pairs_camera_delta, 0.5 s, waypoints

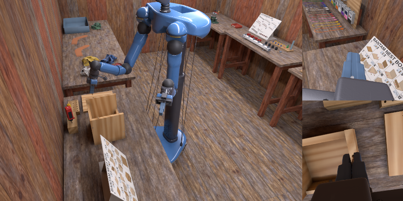R -463 -71 1744, -26 82 51, -32 -57 76, 6. L 57 70 1300, -23 77 -60, -97 -15 18, 0. Base. Camera 1300, 2 -80 -60

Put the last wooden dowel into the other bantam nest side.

R: position x=+1 y=+16 z=+10 rotation rx=-0.1 ry=+0.0 rz=-0.1 grip=-6 | L: position x=+0 y=+0 z=+0 grip=+1 | base forward=+0 left=+0 turn_left=+0.0
